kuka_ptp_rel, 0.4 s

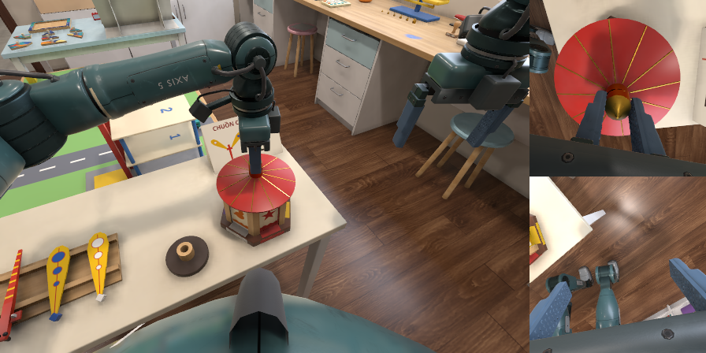R joints 106 61 -89 109 -77 101 -131, 419 -278 1013, 0 1 -100, 0 -100 -1, 110. L joints 86 14 -82 85 -94 97 165, 473 12 915, 0 -1 -100, 100 8 0, 26. Torso joints 333. Base. Camera 109 -1 1260, 68 -1 -73, -2 -100 0

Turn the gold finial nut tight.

L: PTP_REL {A1 0.27, A2 -0.01, A3 -0.55, A4 -0.11, A5 0.41, A6 -0.33, A7 -23.50}
L: GRIP(20.0)
